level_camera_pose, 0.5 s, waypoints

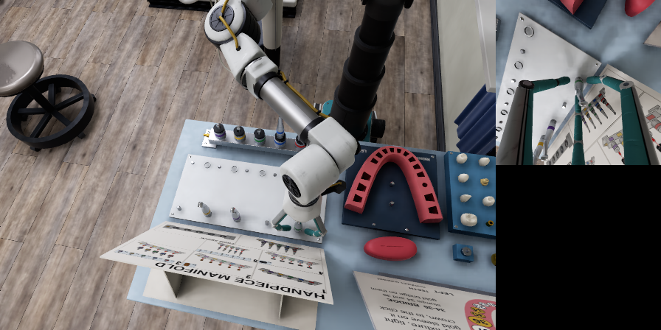R 62 827 250, 0 100 0, -20 0 -98, 39, tips 0 -26 199, 22 13 199, -22 13 199. Base. Camera 868, -7 89 45, 100 8 0
R516707312500600500480500402039t500500500i500500500m500500500 B500500500

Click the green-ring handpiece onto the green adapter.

R515711313500600500480500402039i500500501m500499500
